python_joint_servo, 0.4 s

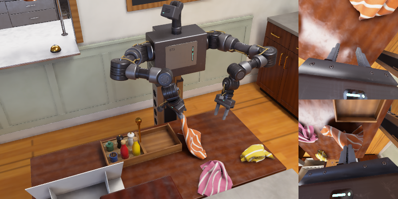R joints 108 34 -105 102 -65 26 57, 517 -168 217, -9 33 -94, -96 -27 0, 3. L joints 91 30 -97 117 -65 -7 107, 478 106 115, 11 -31 -95, -93 -37 1, 50. Torso joints 764. Base. Camera 1743 -709 1272, -78 24 -57, 32 95 -4
right.servo_j([1.892, 0.597, -1.829, 1.782, -1.141, 0.452, 0.994])
right.gripper.move(0.003)
left.servo_j([1.591, 0.524, -1.695, 2.044, -1.141, -0.129, 1.871])
left.gripper.move(0.050)
torso.move(0.764)
base.move(0.000, 0.000, 0.000)

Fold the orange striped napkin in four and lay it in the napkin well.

right.servo_j([1.987, 0.509, -1.769, 1.695, -1.220, 0.569, 1.026])
left.servo_j([1.567, 0.644, -1.656, 2.036, -1.050, -0.064, 1.655])
